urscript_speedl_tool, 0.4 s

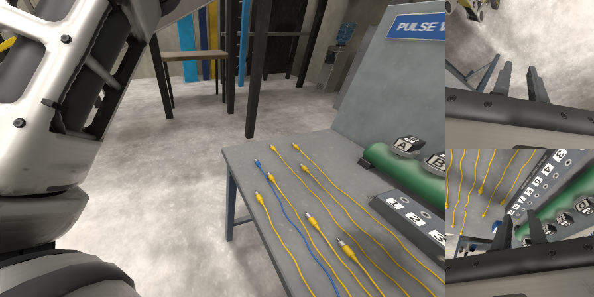R 408 170 61, 37 91 -21, 48 0 88, 26. L -365 91 215, 0 100 0, -88 0 48, 26. Base. Head 28 37. Camera 426, 0 61 80, 100 0 0

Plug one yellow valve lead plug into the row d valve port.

speedl(in_tool([-0.002, 0.000, 0.000, 0.00, 0.00, 0.00]), a=5) # right
rq_move(196) # right
speedl(in_tool([-0.001, -0.001, 0.001, 0.00, 0.00, 0.00]), a=5) # left
rq_move(196) # left
set_base([0.055, -0.005, -0.519])
set_head([0.00, 0.00])
